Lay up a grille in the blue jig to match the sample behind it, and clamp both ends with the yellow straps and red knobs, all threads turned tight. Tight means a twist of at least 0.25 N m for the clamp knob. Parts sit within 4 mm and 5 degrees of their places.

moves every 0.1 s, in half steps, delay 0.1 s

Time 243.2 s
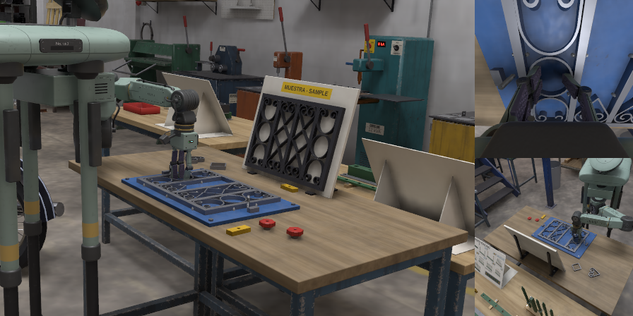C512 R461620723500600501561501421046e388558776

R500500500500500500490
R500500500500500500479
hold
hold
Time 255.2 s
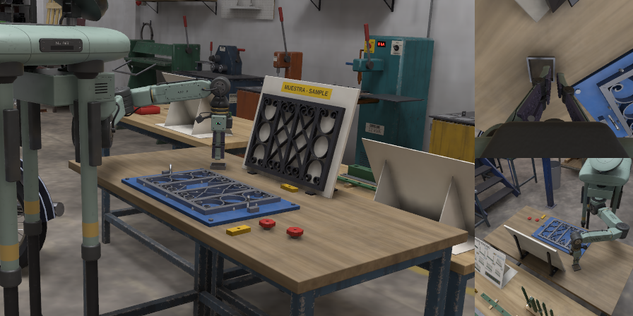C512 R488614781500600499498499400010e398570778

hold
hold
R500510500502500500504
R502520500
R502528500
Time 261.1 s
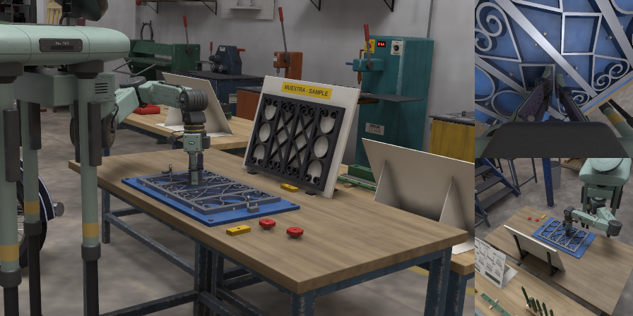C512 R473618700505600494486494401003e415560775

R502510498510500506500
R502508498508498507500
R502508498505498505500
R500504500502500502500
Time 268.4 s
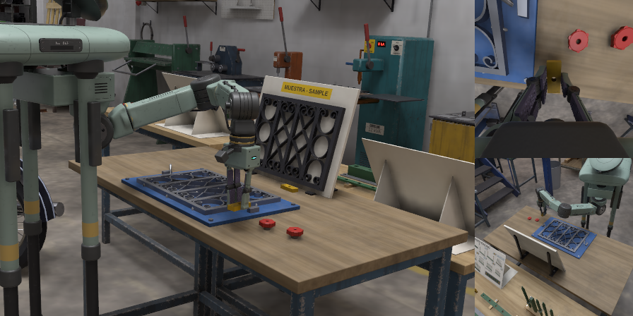C512 R507607627501600499576499435024e479550713

R491492617500466502500
R485498624502464502500
R481500625502462502500
R474502625500460502500
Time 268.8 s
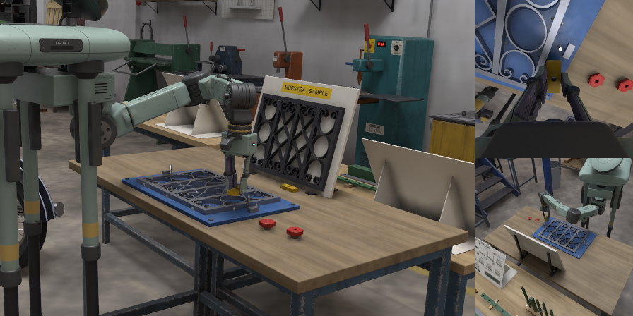C512 R504606653500600500591500458024e468549736

R469500618500462500500e420492594
R461500617502462502500e409486588
R456500616500460502500
R450500616500458502500
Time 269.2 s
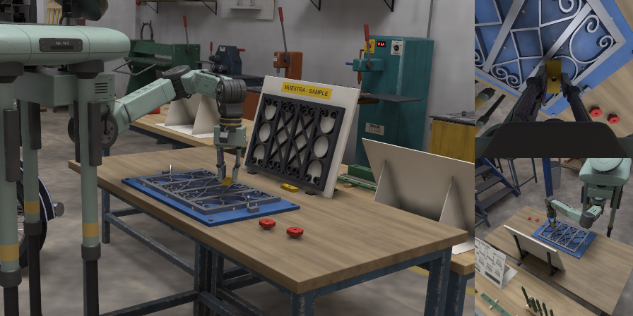C512 R496606679501600499599499486024e449547756

R447500610500460502500
R440500608502460502500e382498559
R436500607502460502500e374500551
R429500604500462502500e368506542
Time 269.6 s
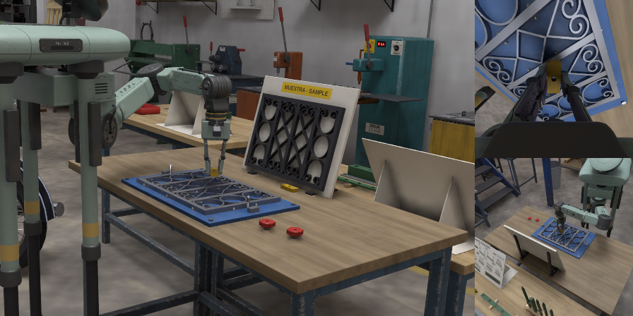C512 R484606702501600500599499517024e423548769

R426500598500464502500e366512532
R421500595500464502500e361514521
R416500592500464502500e353502502
R413500589500466502500e350500488
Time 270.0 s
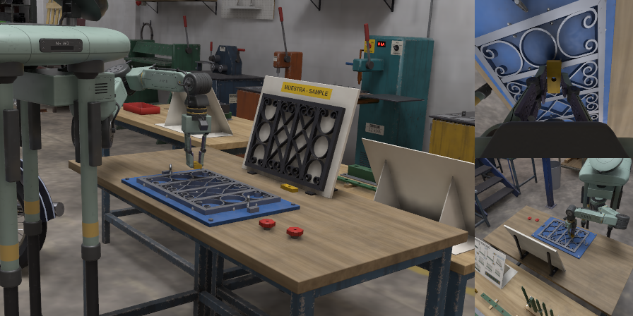C512 R467606723500600499591500542024e392550774

R412500583500468502500e358512480
R425504566500476502500
R441508548500482502500
R467510528502490502500
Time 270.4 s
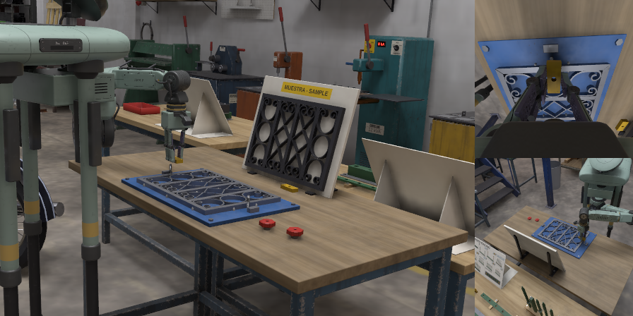C512 R451607738500600499581500559024e366554770

R490508510
R500506502500500500500
hold
hold
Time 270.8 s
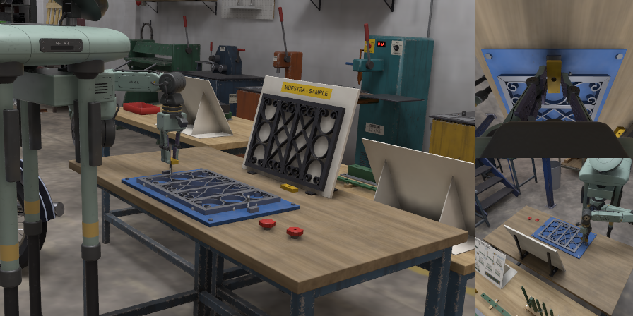C512 R450608739500600500580500560024e365555769

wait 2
R500500498
R500504498
R500506500
R500508500
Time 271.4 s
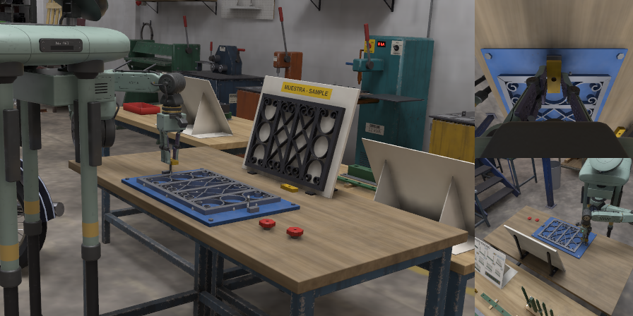C512 R450609739500600500580500560024e365556769

R500508500
R500508500
R500508500
R500510500
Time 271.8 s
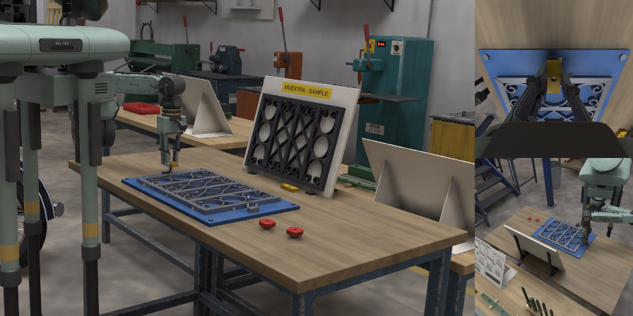C512 R450611739500600500580500560024e365557770

R500510500
R500510500
R500508500
R500508500
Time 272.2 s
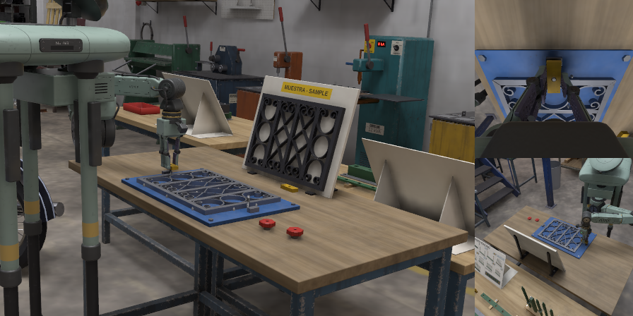C512 R450614739500600500580500560024e365558770

R500508500
R500510500
R500510500
R500510500
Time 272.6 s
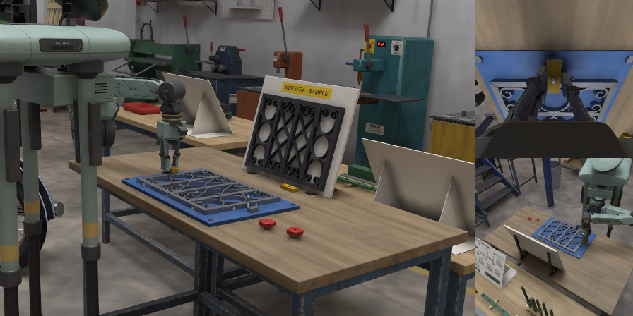C512 R450616739500600500580500560024e365559770

R500506500
hold
hold
R500500500500500500514
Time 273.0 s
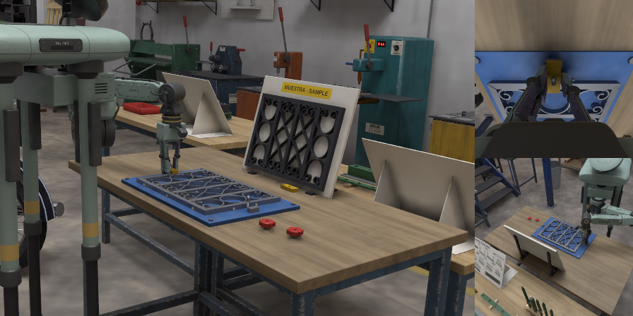C512 R450617739500600500580500560024e365559770

hold
hold
hold
hold
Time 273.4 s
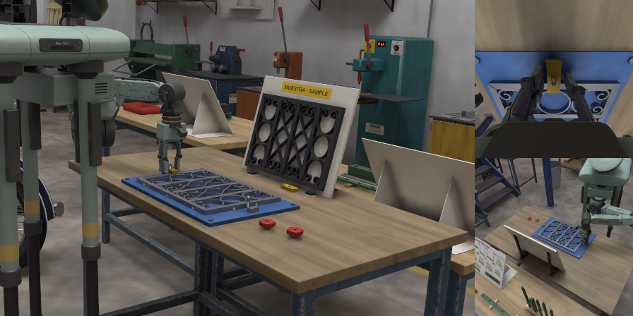C512 R450617739500600500580500560038e365559770

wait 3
R500484500500500500536
R504468499500502500500
R520460498502510500500
R543466492502520500500
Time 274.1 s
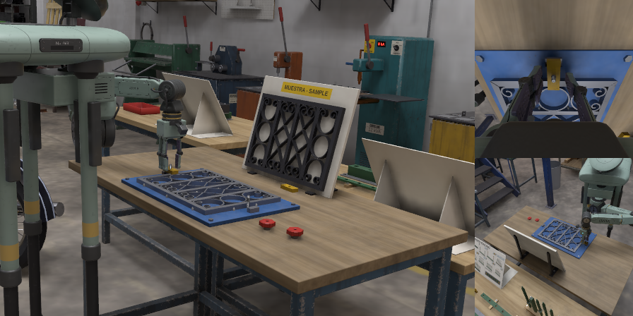C512 R450612739500600500581500559049e367557770

R583476486502536498500e595480522
R614488479502548498500
R630496477503558497500
R630500477505562497500
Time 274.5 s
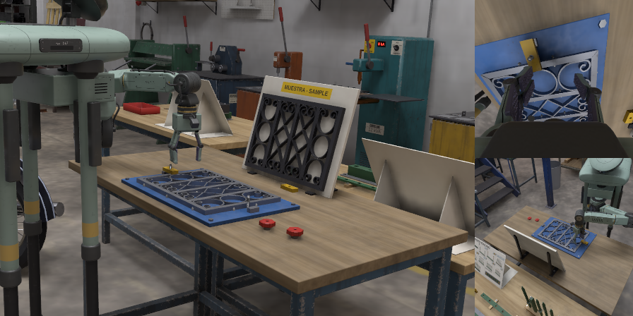C512 R470608735501600501594498533074e392554775

R628500478505564497500e633504497
R628500476505564495500e626506486
R632500477505566495500e622512479
R632502477507568496500e618512470
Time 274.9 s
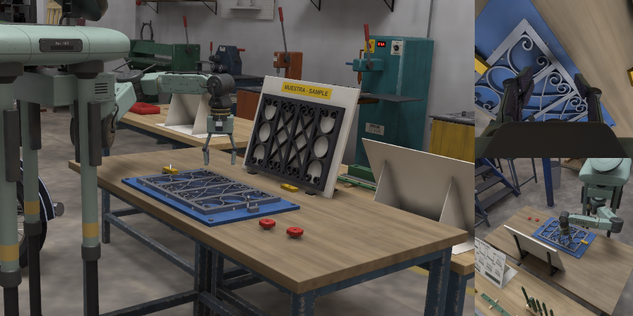C512 R498607730504600503599496485074e421556773

R632502477507568496500e614510460
R630502477507564496500e607510454
R631504479507560496500e603512446
R624508479507556496500e594514442
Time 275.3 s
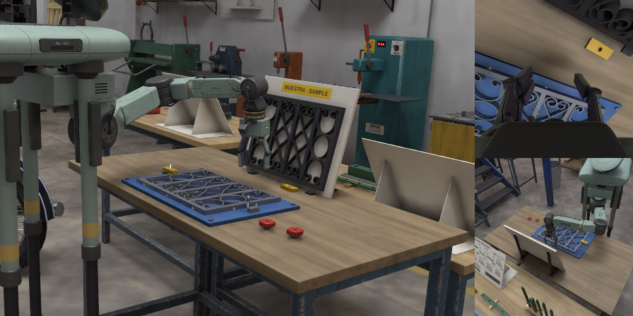C512 R526608725507600505580498440074e446558762

R601520484507546496500e577516448
R571530488505532497500
R538530496503518497500
R515522501503510497500
